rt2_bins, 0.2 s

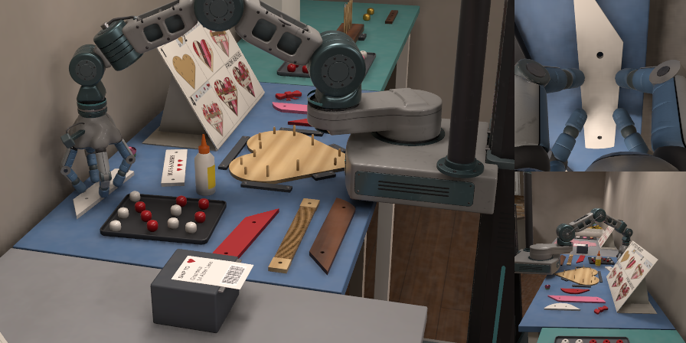R 676 235 21, 1 0 -100, 62 -78 1, 56, tips 0 -38 155, 37 0 156, 0 37 156, -38 0 156. Base. Camera -98 1707 783, 25 -87 -41, -96 -27 -1

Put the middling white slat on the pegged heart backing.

0 128 128 128 128 128 128 189 128 131 127 123 128 125 128 122 125 134 128 125 128 128 128
